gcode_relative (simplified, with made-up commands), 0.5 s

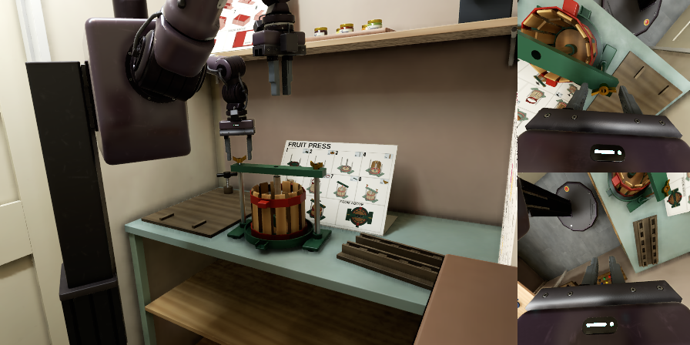R 334 -143 481, 0 0 -100, 99 12 0, 20. L 380 234 267, 0 0 -100, -85 53 0, 58. Base. Camera -75 -865 495, 42 88 -23, 90 -44 -5

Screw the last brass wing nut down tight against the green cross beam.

T1 G91 G1 X-0.5 Y1.2 Z0.3
T2 G91 G1 X-0.7 Y1.1 Z-0.6 A0.1 B0.1 C-55.5 S57.6
